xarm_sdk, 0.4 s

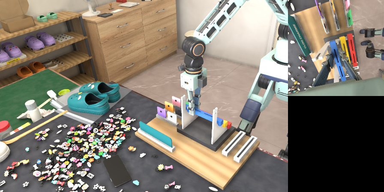R 547 -171 142, 0 1 -100, -100 -2 0, 19. Base. Camera 1229 339 771, -53 -65 -54, -72 68 -11
arm.set_servo_cartesian([547.4, -170.8, 141.8, -179.9, 0.5, -89.1])
arm.set_gripper_position(116)
base.move(0.0, 0.0, 0.0)

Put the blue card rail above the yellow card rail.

arm.set_servo_cartesian([547.4, -170.9, 137.8, -179.8, 0.8, -89.1])
arm.set_gripper_position(0)
base.move(0.0, -0.1, 0.0)
